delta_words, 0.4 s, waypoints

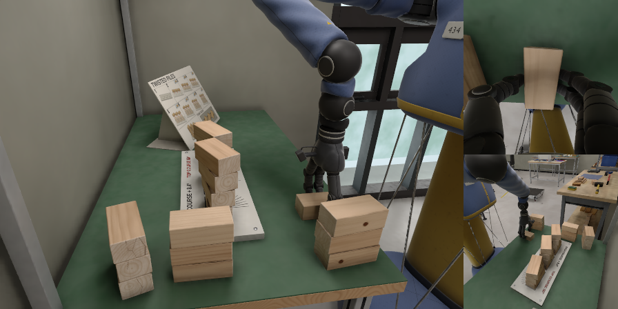R 239 446 654, 0 100 1, -14 -1 99, 59, tips 0 -41 177, 15 40 179, -15 40 178. Base. Camera 486, 0 43 90, 100 0 0

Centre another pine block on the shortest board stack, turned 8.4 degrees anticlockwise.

R up 8 away 1 tipaway 0 close 19t500515497i500487498m500487498 B500500500
